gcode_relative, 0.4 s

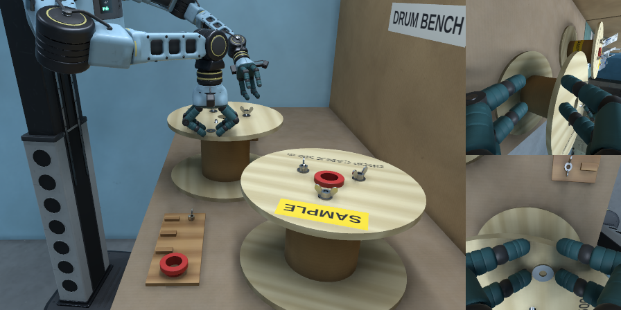R 436 -232 977, 0 0 -100, -98 -18 0, 23, tips 19 -20 109, 19 20 109, -19 20 109, -19 -20 109. L 521 151 1005, 32 -78 -54, 10 -54 84, 38, tips 19 27 131, 19 -27 131, -19 -27 131, -19 27 131. Base. Camera 571 -1084 1299, -9 91 -40, 100 10 0

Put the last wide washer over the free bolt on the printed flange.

T1 G91 G1 X0.2 Y1.2 Z-1.2 A0.0 B0.0 C0.0 S11.6
T1 M100 (thumb) 0.0 6.2 -0.1
T1 M100 (index) 0.0 -5.9 0.2
T1 M100 (middle) 0.0 -6.7 0.1
T1 M100 (ring) 0.0 5.1 0.1
T2 G91 G1 X0.0 Y0.0 Z0.0 A0.0 B0.0 C0.0 S38.3
